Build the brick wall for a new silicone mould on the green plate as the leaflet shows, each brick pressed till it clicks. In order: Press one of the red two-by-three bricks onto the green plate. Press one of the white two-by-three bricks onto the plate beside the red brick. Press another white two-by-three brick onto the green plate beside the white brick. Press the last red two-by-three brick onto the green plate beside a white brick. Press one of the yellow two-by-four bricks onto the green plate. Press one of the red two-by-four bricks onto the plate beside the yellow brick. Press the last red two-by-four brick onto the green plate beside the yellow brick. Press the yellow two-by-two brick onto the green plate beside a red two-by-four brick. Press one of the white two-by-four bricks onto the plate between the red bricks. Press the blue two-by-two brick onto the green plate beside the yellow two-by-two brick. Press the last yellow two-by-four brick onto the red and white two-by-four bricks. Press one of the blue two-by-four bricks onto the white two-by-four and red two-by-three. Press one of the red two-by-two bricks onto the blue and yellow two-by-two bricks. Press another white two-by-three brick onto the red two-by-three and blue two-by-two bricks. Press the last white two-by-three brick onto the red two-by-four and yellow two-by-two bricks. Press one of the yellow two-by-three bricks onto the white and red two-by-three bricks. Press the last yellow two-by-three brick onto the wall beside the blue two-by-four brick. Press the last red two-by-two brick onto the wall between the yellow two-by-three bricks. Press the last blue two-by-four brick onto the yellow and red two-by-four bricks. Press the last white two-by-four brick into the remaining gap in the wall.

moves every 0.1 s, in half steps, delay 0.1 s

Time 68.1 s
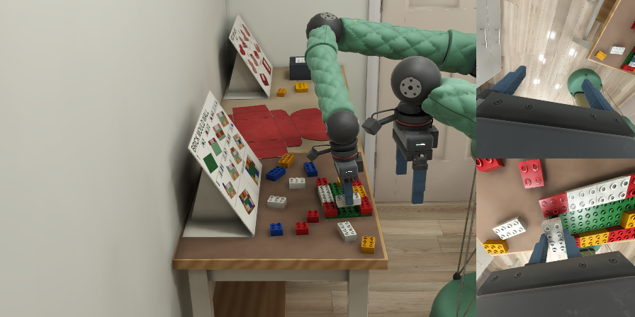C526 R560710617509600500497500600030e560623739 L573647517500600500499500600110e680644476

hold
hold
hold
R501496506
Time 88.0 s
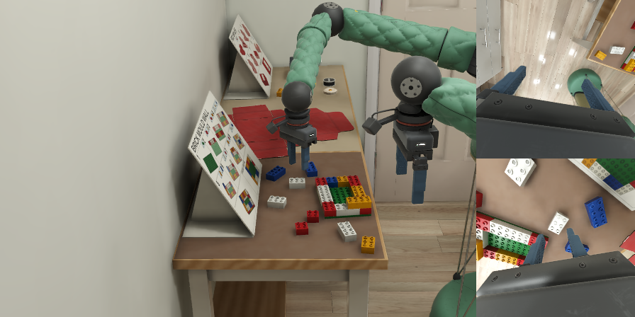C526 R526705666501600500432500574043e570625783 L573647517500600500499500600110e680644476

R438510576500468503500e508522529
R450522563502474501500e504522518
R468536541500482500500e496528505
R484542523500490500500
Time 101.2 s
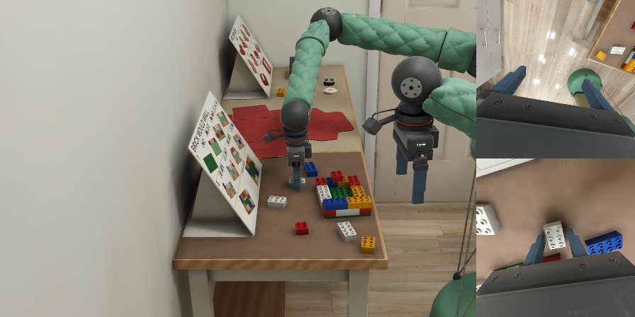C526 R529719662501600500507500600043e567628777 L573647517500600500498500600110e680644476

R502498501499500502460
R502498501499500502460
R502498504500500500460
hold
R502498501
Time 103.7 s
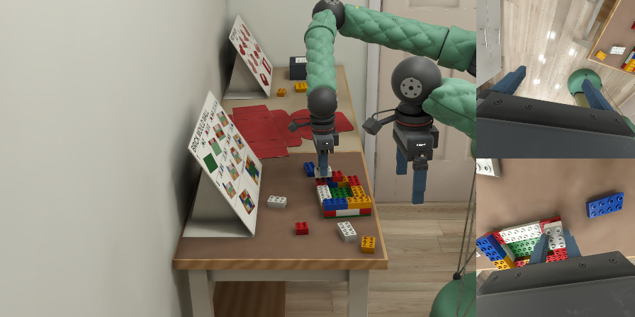C526 R548710657501600500497500600030e569620777 L573647517500600500498500600110e680644476

R506514502
R503512502
R502518501
R500524503
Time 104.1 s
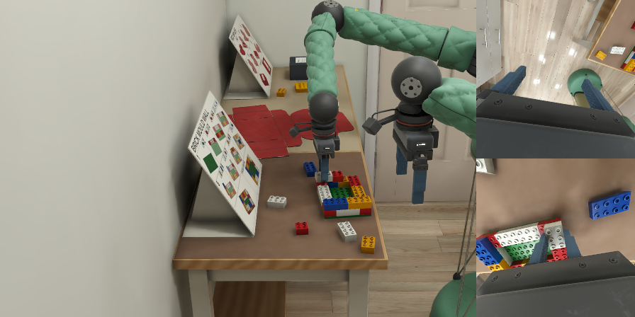C526 R548712657500600500497500600030e568622777 L573647517500600500499500600110e680644476

R500526503
hold
R500512503
R500502503
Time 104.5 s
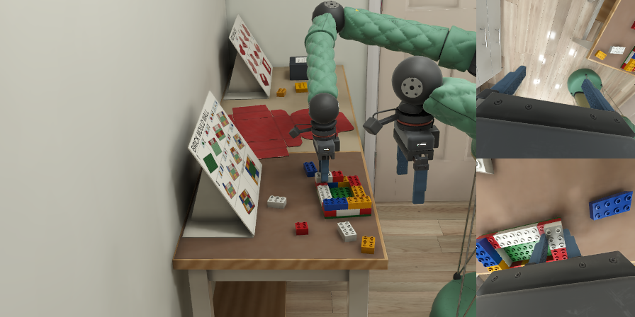C526 R548713657500600500497500600030e568622777 L573647517500600500498500600110e680644476

R502500501
R502500501
hold
hold
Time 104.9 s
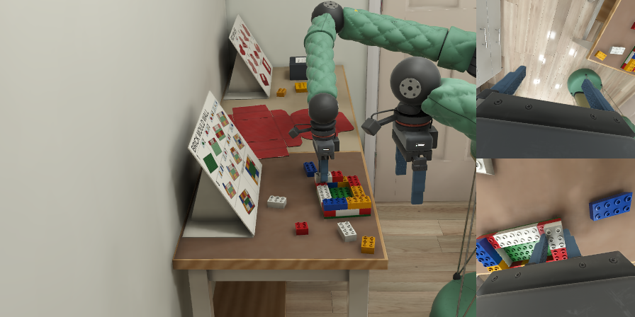C526 R548713657500600500497500600030e568622777 L573647517500600500498500600110e680644476

R503500502500500500513
hold
hold
hold
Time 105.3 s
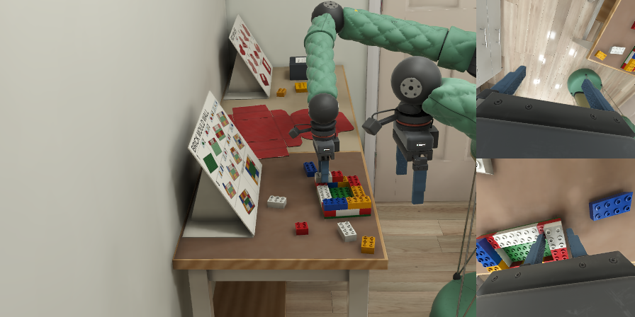C526 R548714657500600500497500600043e568623777 L573647517500600500498500600110e680644476

R502492501
R500470500e500484490
R492448497500502500500e502476488
R472450483500508500500
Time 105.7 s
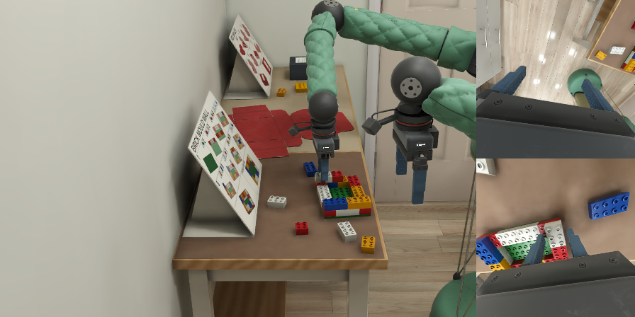C526 R547708657500600500497500600043e569619777 L573647517500600500499500600110e680644476

R448472469500516500500
R425488453500522500500
R411496445500526500500
R406498441500526500500
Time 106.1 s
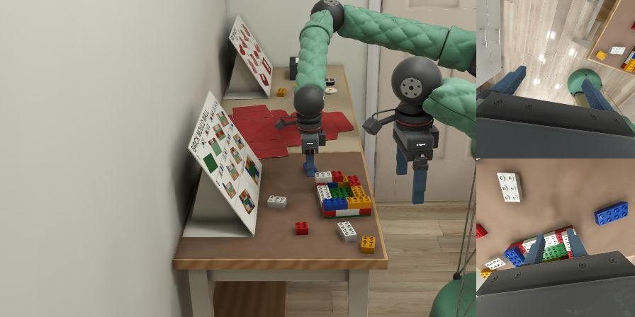C526 R532705647501600500512500599043e566619766 L573647517500600500498500600110e680644476

R408498445499526502500
R422510453500524503500e479522420
R434530461500520503500e482530427
R459548475499512502500e484540446
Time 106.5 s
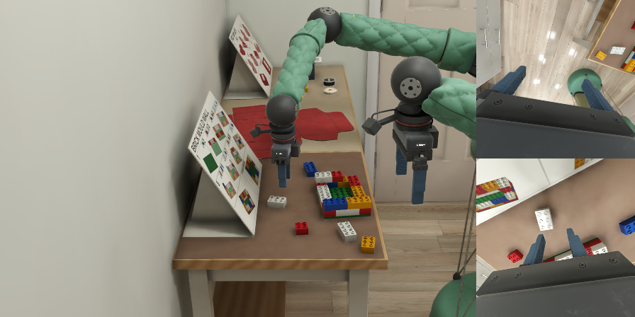C526 R515708637501600500529499596043e562623751 L573647517500600500499500600110e680644476

R479556488499506502500
R493550499
R499538502
R502516501
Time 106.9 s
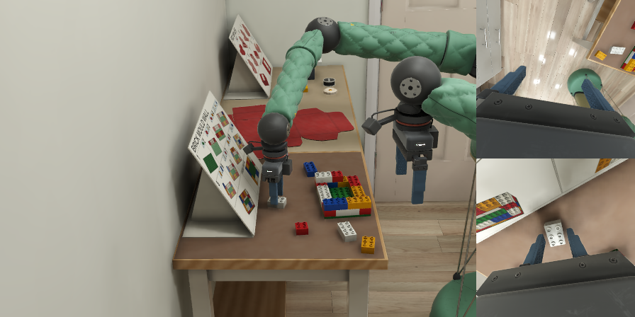C526 R512719635500600500531500595043e560629748 L573647517500600500499500600110e680644476

hold
hold
hold
R500496503500502500460
R500496503500502500460
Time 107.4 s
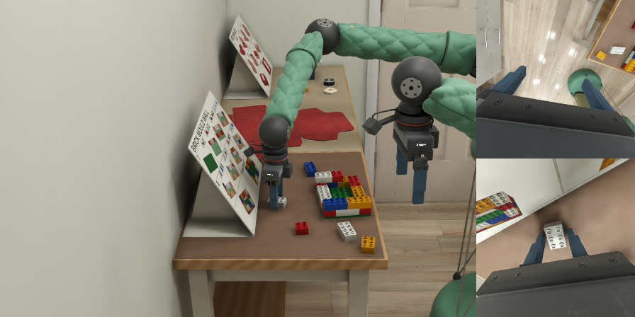C526 R512719635500600500531500595043e560630748 L573647517500600500498500600110e680644476

R503496502500500500460
R504498501500500500490
R503494502500500500490
R513480506500498500490
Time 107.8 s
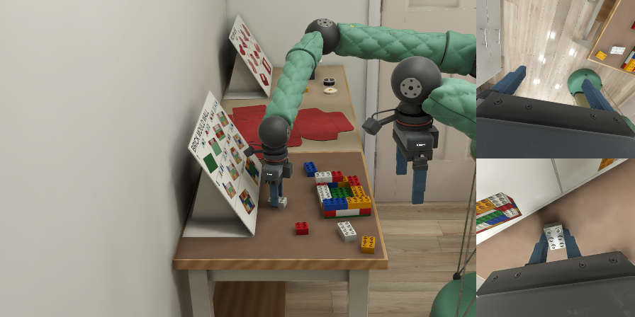C526 R512719635500600500532500595030e560629748 L573647517500600500498500600110e680644476

R530462514499494502500
R561442526499488502500
R588432537500484500500
R604446542501482498500
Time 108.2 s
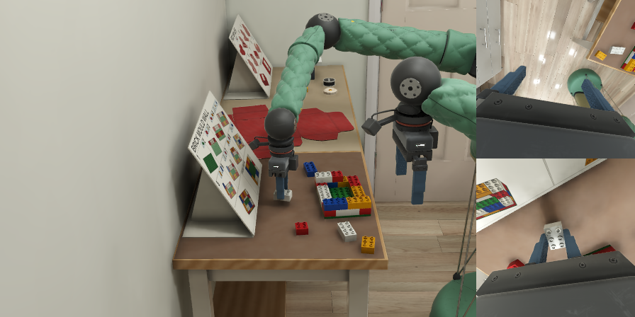C526 R521711638499600500526501597030e563622757 L573647517500600500499500600110e680644476

R608466545501482498500
R609484546500482497500e517482549
R606494543500480497500
R609498543501480498500
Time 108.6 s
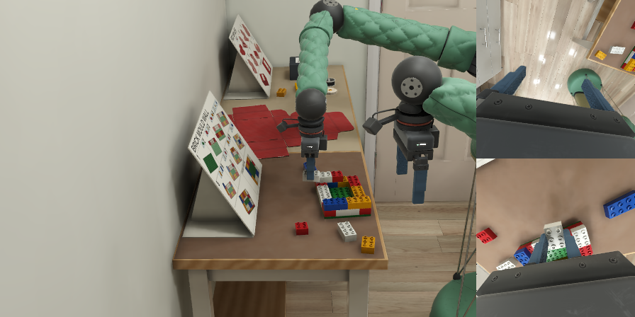C526 R543705648500600500513500599030e567616769 L573647517500600500498500600110e680644476

R604498542500482500500
R594500539500484500500
R578504531501486498500
R552506521501490498500e503500510
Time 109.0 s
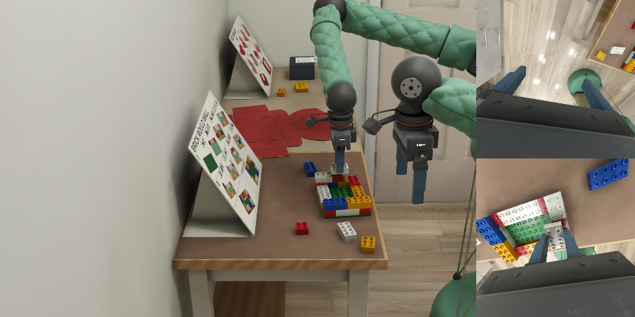C526 R563705656499600500500500600030e571615778 L573647517500600500498500600110e680644476

R527504511
R511500506
hold
R502498501
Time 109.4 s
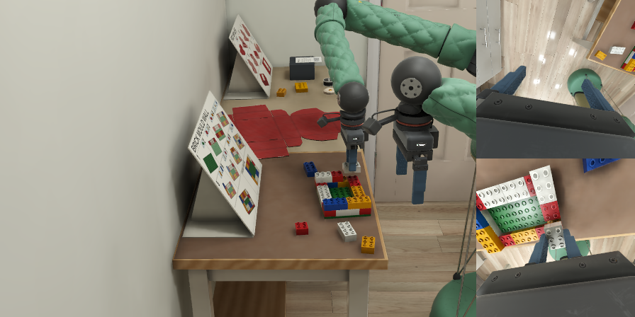C526 R568706658500600500497500600030e571614779 L573647517500600500498500600110e680644476

hold
R502498501
hold
R502504501
R499514502
R499522502
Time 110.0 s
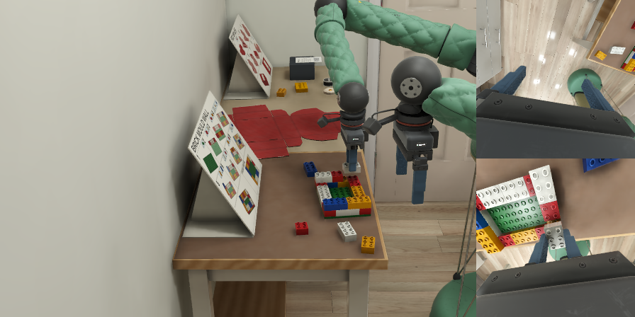C526 R568707658500600500497500600030e571615778 L573647517500600500499500600110e680644476

R499520502
R499516502
R499512502
R502514501
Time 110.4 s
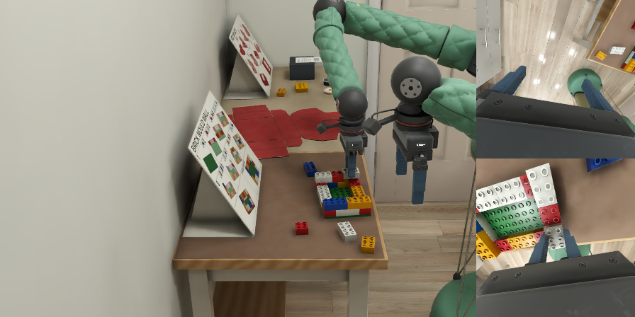C526 R567712658500600500497500600030e570618778 L573647517500600500498500600110e680644476

R503522502
R503528502
R503524502
R503518502
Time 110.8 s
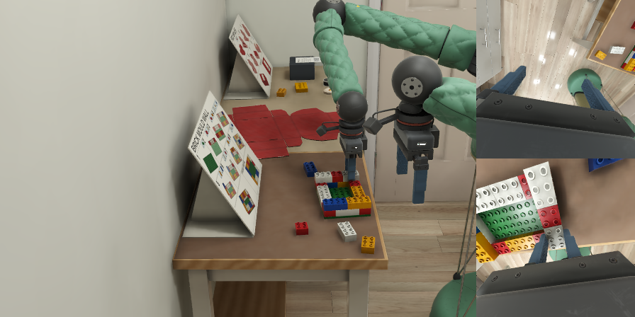C526 R567713658499600500497500600030e569619778 L573647517500600500498500600110e680644476

R503508502
R503502502
hold
hold
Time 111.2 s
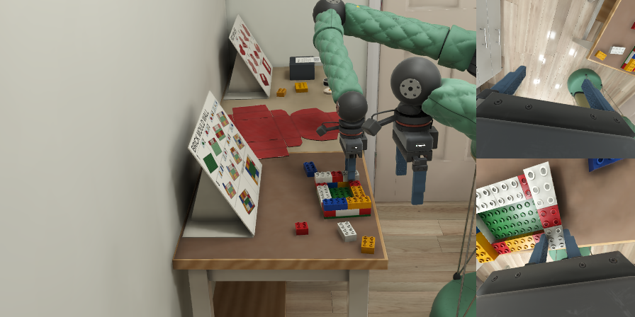C526 R567713657500600500497500600030e569619778 L572647517500600500498500600110e680644476

hold
hold
R503502502498500499513
hold
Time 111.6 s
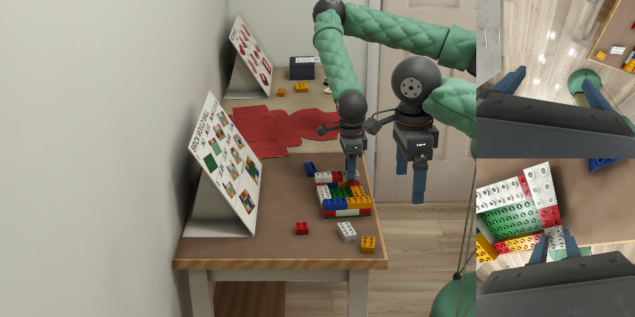C526 R567713658500600500497500600030e570619778 L573647517500600500498500600110e680644476

hold
hold
hold
R502496501500500500500
R502482501
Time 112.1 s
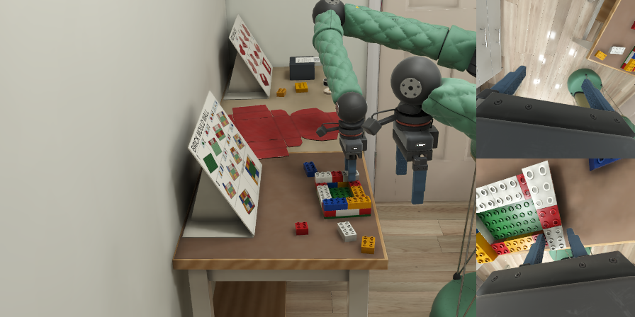C526 R568714658500600500497500600043e569619778 L573647517500600500498500600110e680644476

R501456506e507476498
R497448526500496500500e515476522
R491460559500490500500e526490557
R485480596500484500500e537510588
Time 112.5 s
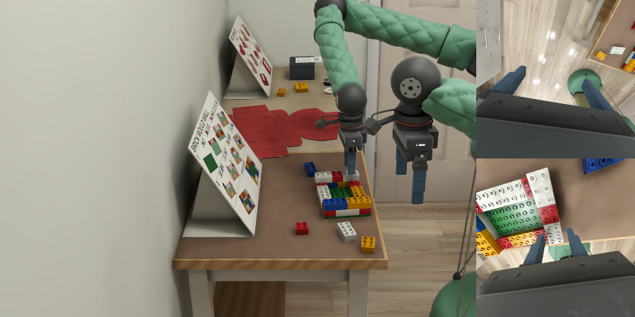C526 R567706661500600500495500600043e573615785 L573647517500600500499500600110e680644476

R479490623500478500500e551516609
R477496635500476500500e560520614
R477500635500476500500e567524612
R478498633500476500500e572526606
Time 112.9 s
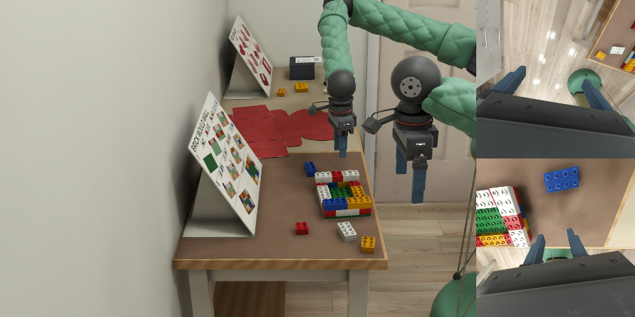C526 R562705686500600500480500598043e587618810 L573647517500600500499500600110e680644476

R477498635502476501500e577528602
R478498633502478501500e579526593
R477498635501478498500e581530587
R475498638501476498500e583530581
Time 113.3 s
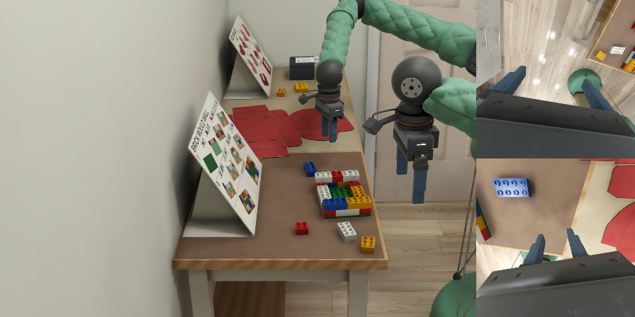C526 R557705714500600500463500593043e606624832 L573647517500600500498500600110e680644476

R476498637500476500500e584530571
R476498637502476501500e583530566
R477498635502476501500e581532559
R477498635502476501500e577530551
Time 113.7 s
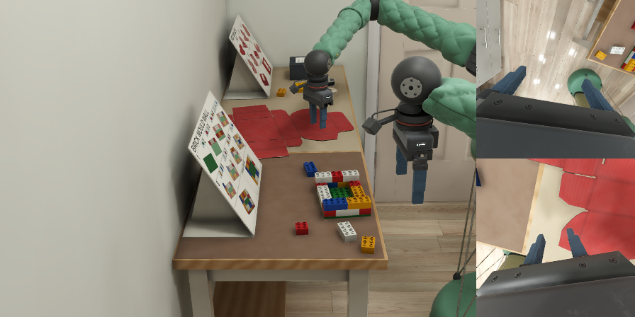C526 R552705743500600500447500585043e625630848 L573647517500600500498500600110e680644476

R477500635500478500500e570524540
R476498637500476500500
R476498637502476501500
R476498637502476501500
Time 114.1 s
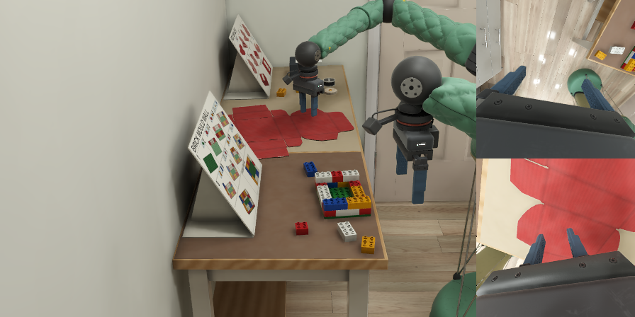C526 R546705772500600499434501575043e642636857 L573647517500600500498500600110e680644476

R477498635502476501500e548518520
R477498632502476501500e537514514
R476498637502476501500e536512513
R477498632500476500500e522510507
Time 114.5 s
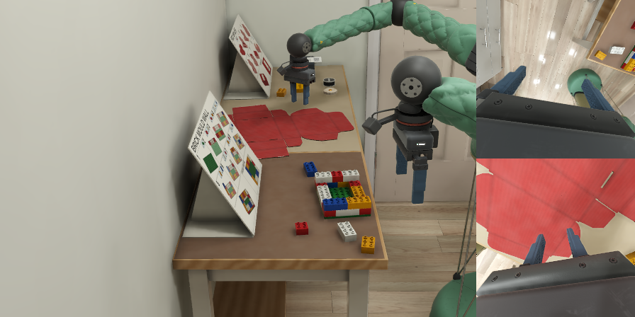C526 R541705800500600500422500562043e653640861 L573647517500600500498500600110e680644476

R476496637500476500500
R476498634502476501500
R477498635502476501500
R477498632502478501500
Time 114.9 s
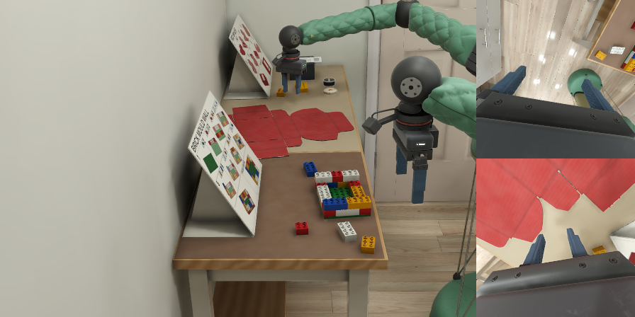C526 R535705829500600499412500547043e658643863 L573647517500600500498500600110e680644476

R476496634502478501500e485494496
R478504621503478500500
R481514605502480501500
R486530576502486501500
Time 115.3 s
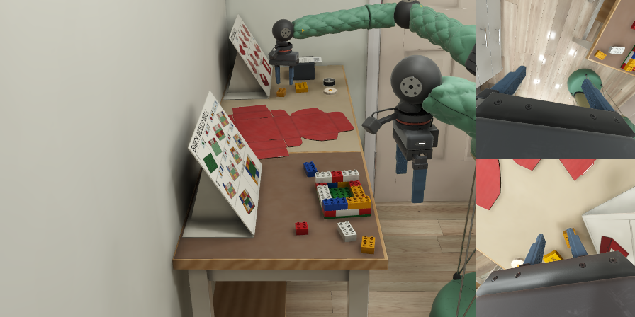C526 R531706856500600500406501533043e657643862 L573647517500600500498500600110e680644476

R492542545502492501500
R496534515
R499516504
R501500498
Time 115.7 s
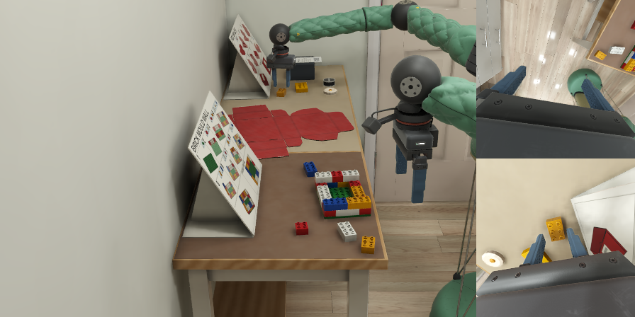C526 R529714865500600500404500528043e655644862 L573647517500600500499500600110e680644476

hold
hold
hold
hold
R501496496
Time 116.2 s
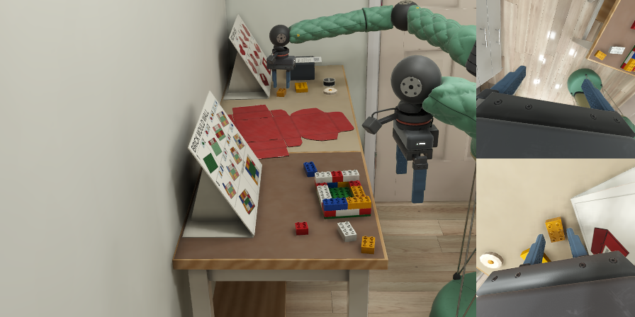C526 R529714864500600500404500528043e655645862 L573647517500600500498500600110e680644476

R499496494
hold
hold
R503496500
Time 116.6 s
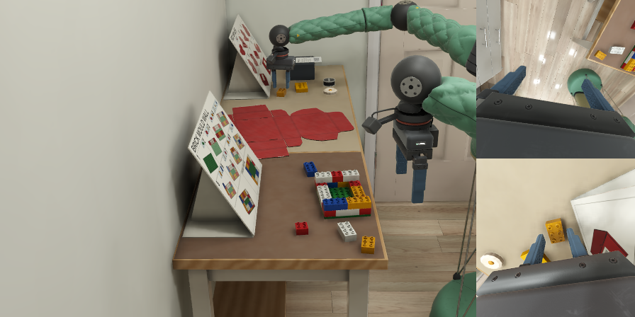C526 R529714864500600500404500528043e655644862 L573647517500600500498500600110e680644476

R503498500
R503510500
R501524498
R501528498
R500520500
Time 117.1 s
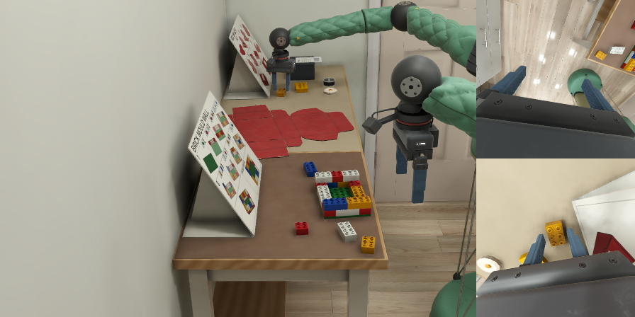C526 R529718864500600500404500528043e654645862 L573647517500600500498500600110e680644476

R502508501
R503500500
hold
hold
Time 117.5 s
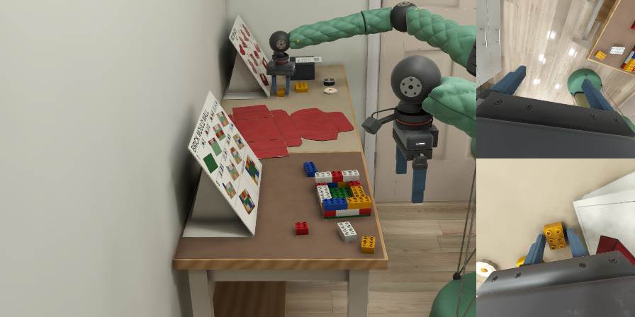C526 R529720864500600500404500528043e654646862 L573647517500600500498500600110e680644476

R501496498500500500460
R501496498500500500460
R501496498500500500460
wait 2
R503496500500500500469
R502494497
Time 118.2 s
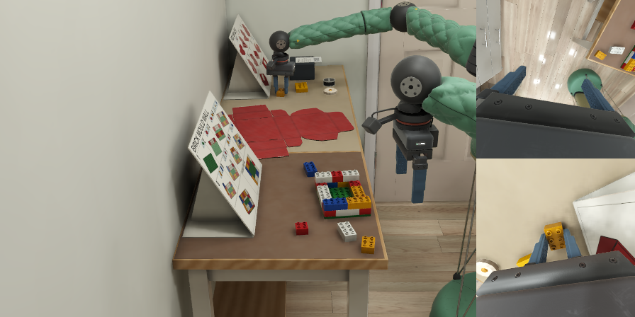C526 R529720864500600500404500528030e654646862 L573647517500600500498500600110e680644476

R504480482e492488497
R504462463500498500500
R507440424500496500500
R510434388500496500500
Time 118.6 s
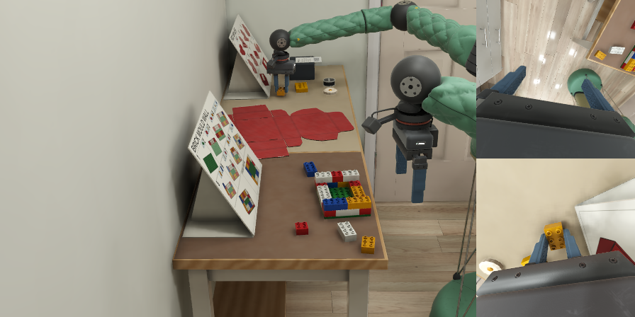C526 R529715859500600500404500527030e655644862 L573647517500600500498500600110e680644476

R512444366500494500500
R513466365500494500500e478486493
R513484362498494499500e466482488
R512494359498494499500e460482486
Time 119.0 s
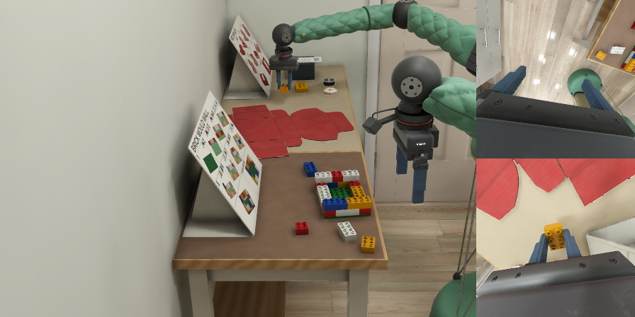C526 R531705831499600501403499523030e653641861 L573647517500600500498500600110e680644476

R512498359498494499500e452482483
R513498362
R512498359499494502500
R511498363499494502500e437480473
